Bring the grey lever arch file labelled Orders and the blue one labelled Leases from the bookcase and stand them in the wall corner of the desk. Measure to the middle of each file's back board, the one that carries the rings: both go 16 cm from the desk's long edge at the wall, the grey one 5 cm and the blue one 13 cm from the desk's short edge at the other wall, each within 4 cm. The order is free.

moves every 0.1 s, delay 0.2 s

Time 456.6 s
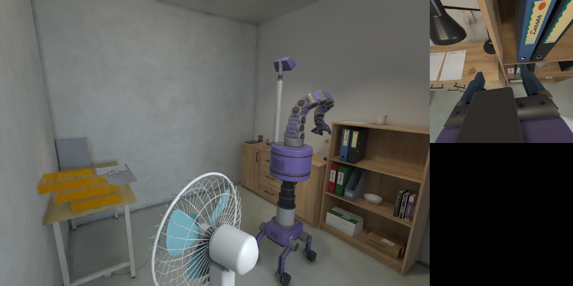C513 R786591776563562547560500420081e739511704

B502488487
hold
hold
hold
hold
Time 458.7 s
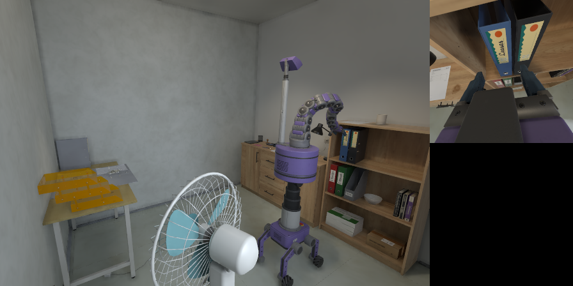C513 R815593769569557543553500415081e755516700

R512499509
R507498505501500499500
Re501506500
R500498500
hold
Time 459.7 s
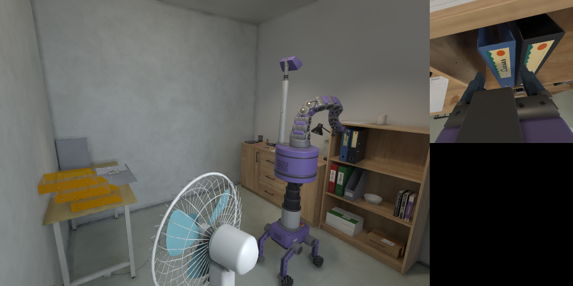C513 R826593776572553544552500415081e759521706

R508498505
R508497505
R508498504
R507499504
R506499505
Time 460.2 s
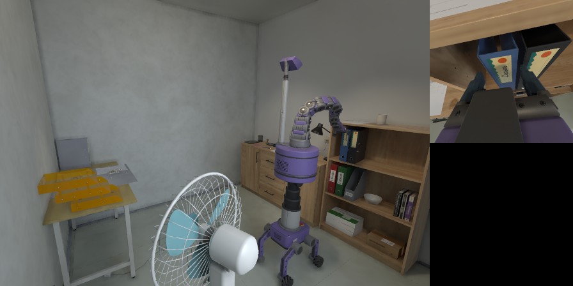C513 R831593779573553544552499415081e760521710

R505499504
R505498502
hold
hold
R499498499501500500460
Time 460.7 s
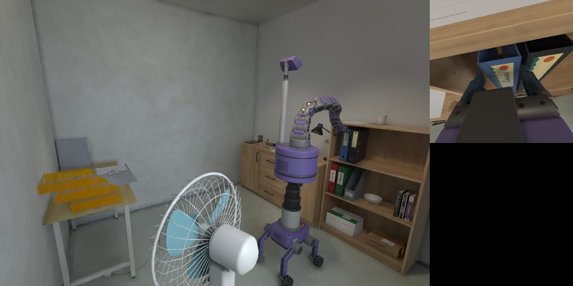C513 R834593781572553544552499415081e761521715

R500499499501500500460
R500499499500500500460
R499499499500500500490
R498499499500500500490
R496498498500500500490
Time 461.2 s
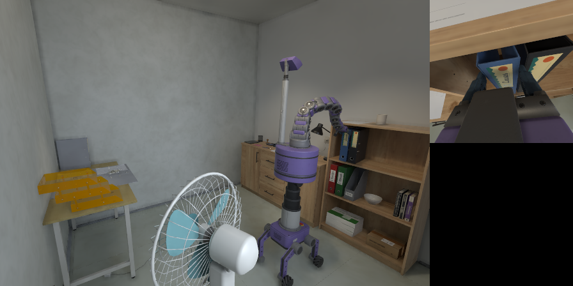C513 R834593781573553544552500415073e761522714

R494497495
R489497491
R484496487
R479496486
R475497485
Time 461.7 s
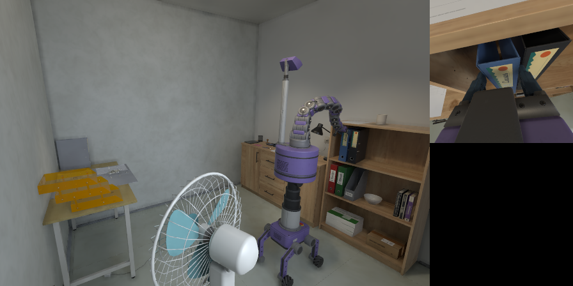C513 R831593778573553544552500414073e761521712

R475496485
R474497485e493496482
R477499486
R481499488
R486499492
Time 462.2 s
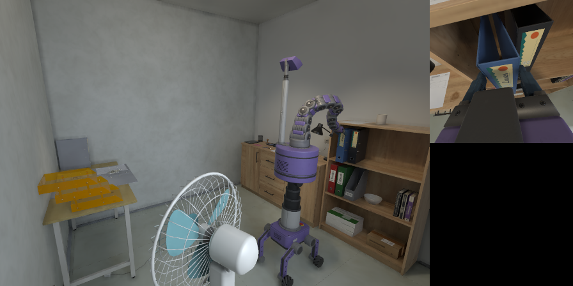C513 R818593771573553544552499414073e757520701

R492499494
hold
R498499499500500500513
R498499500
hold
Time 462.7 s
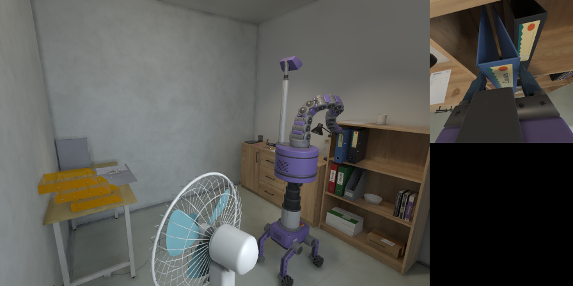C513 R813593768573552545552500415073e755520696

hold
hold
R496497498
R493494495
R489490492
R486488491
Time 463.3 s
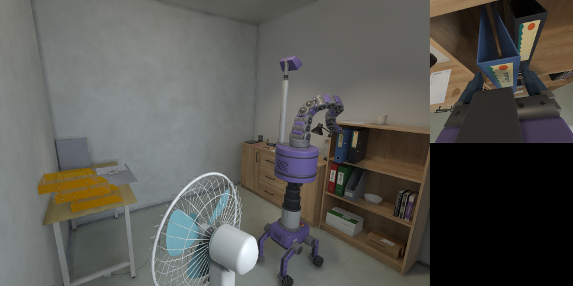C513 R813593767573553544552500415086e755520696

R488488494499500502500
R492490498497500504460
R496491503496500506460
R499490505495500507460
R499491505495500508460e489469530
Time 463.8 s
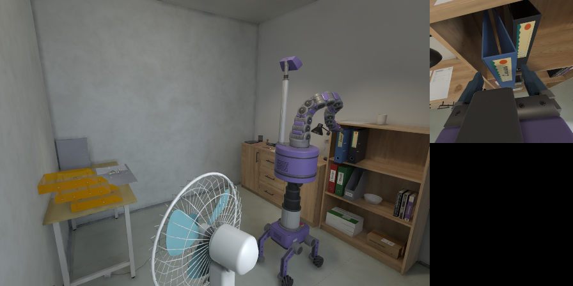C513 R807588765571556543552500415085e750512695

R498492505496500507460e489475528
R499491504496500506468e487477531
R499492504496500506500e483477537
R499491505498500505500e481482539
R501489503499500504500
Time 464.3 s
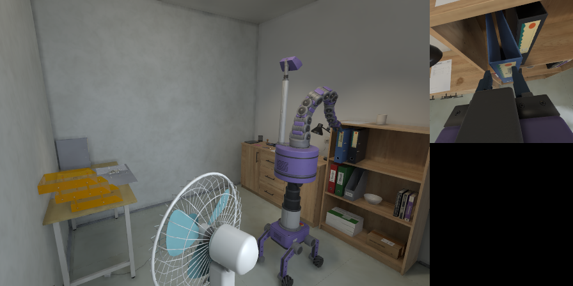C513 R807584767563568538552499415040e744496710

R501491502498500504500
R497497503497500504500
R498497505498499503500
R501491505499499503500e487506521
R500492502499500504500e487509521
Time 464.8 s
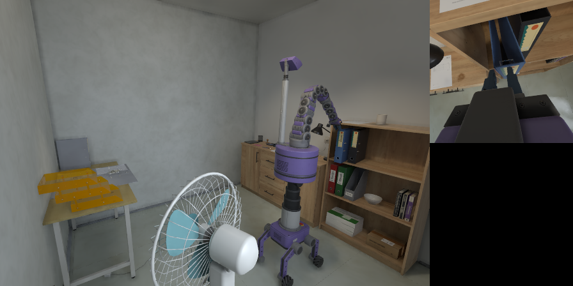C513 R807581770557575534552499415026e732491730

R497498501497500505500e489512519
R497496503496499507500
R500493506495499509500
R505495507494500510500
R509498507494500510500
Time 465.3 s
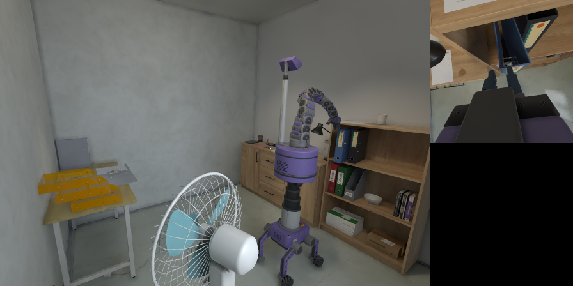C513 R806578773550581530552500415026e725496741

R515501508496500509500
R518500509497499508500
R516498506498499506500
R512497503499500503500e526500494
hold
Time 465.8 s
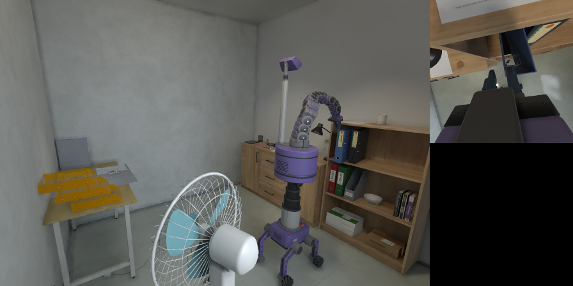C513 R812579778535591521552499415026e738502741

hold
hold
hold
hold
hold
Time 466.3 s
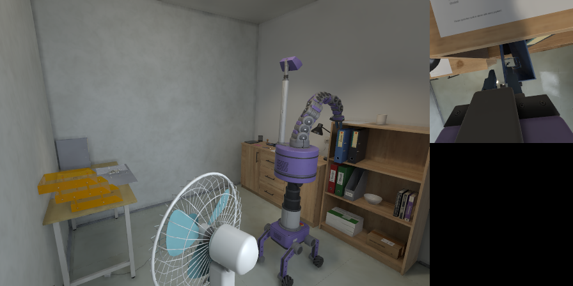C513 R815578779532593520552500415026e744501740

R500497498
hold
R500498498
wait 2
R501502499
R503506500
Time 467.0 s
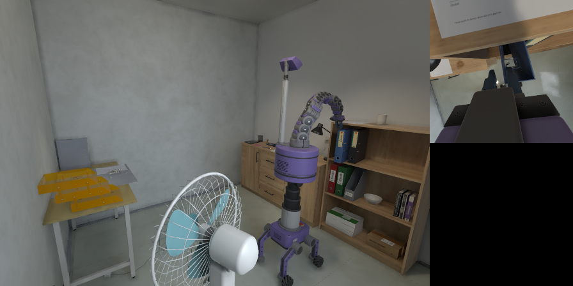C513 R815578779532593520552500415026e744501740

R507513500
R509519501
R509524503
R509525504
R508523504500500500500
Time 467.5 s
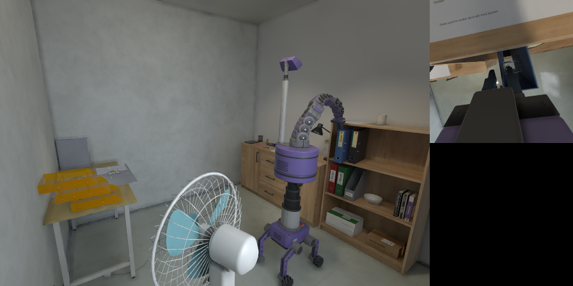C513 R819585780532593520552500415026e748505739

R507522503
R505516502
R503508501
R501503499
hold
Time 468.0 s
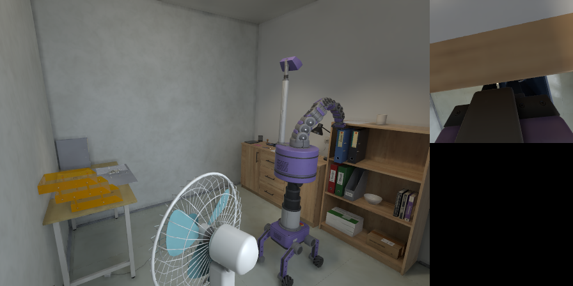C513 R823597783532593519552500415026e756515740

R499499498501500500474
hold
R499498499500500500500
hold
R499499499
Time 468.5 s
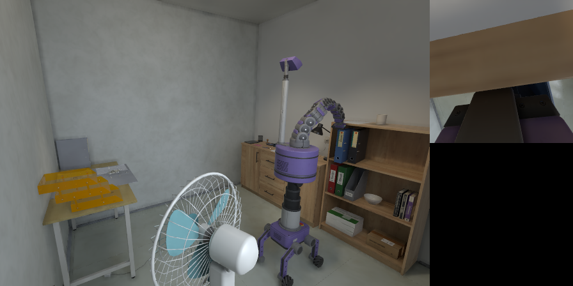C513 R823598783532593520552500415012e756516740

hold
R498498498
R497495498
R496491497
R496488497
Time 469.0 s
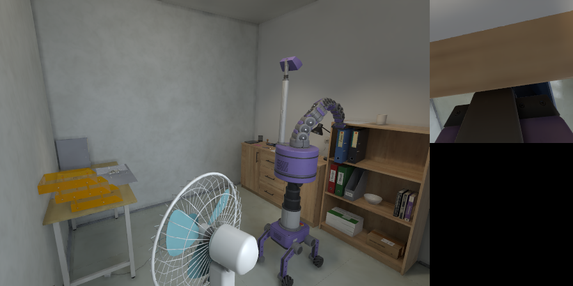C513 R823598783532593520552500415007e756516740

R497487497
hold
R498494498
R499495499
hold
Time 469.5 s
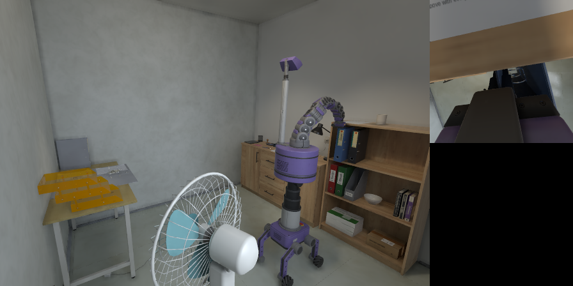C513 R821595782531593519552500415007e755513739

R499495499
R496496497500500498500
R493497495
R487497491
R480497488
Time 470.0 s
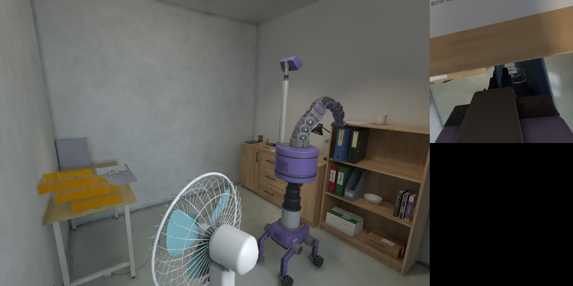C513 R821594781532593519552500415007e753512740

R473497483e471493508
R468496480500500499500
R464496476
R460497475e462491505
R457497473499500499500e462489502
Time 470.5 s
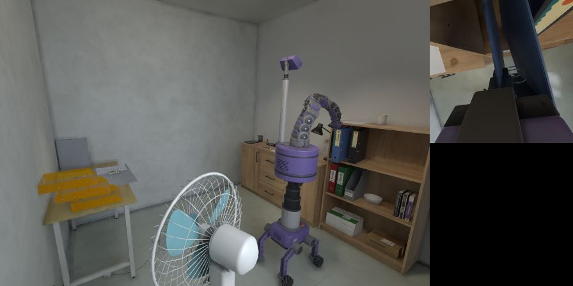C513 R808594774533592521552500415007e739507744

R455497471e462486498
R455496472500500499500e466485494
R458498474e471487491
R464498477e475490491
R470497480499500499500e478492492
